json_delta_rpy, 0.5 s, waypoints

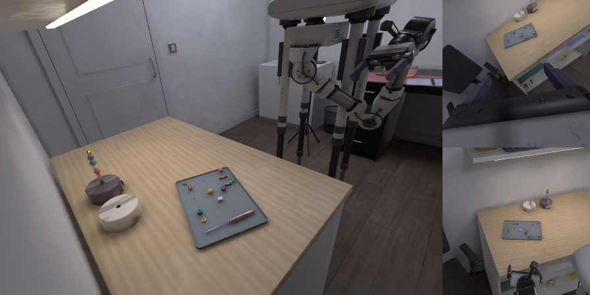R 396 290 288, 81 -31 -50, -42 -89 -14, 110. Base. Camera 1222 451 458, -60 -64 -48, -69 72 -9

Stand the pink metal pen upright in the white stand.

{"base": {"forward": 23.6, "left": 6.0, "turn_left": 0.0}}
